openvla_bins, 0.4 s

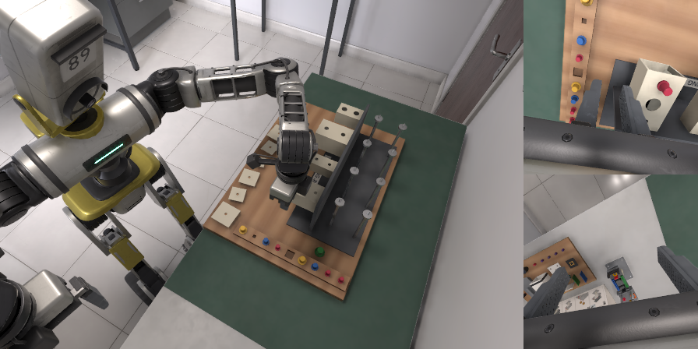R -280 225 458, 0 55 83, 67 -62 41, 110. L 63 62 794, 0 55 83, 48 -73 49, 24. Base. Camera 877, 0 -55 -83

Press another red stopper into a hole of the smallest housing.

128 128 128 128 128 128 255 117 189 155 128 128 128 56 128 128 128
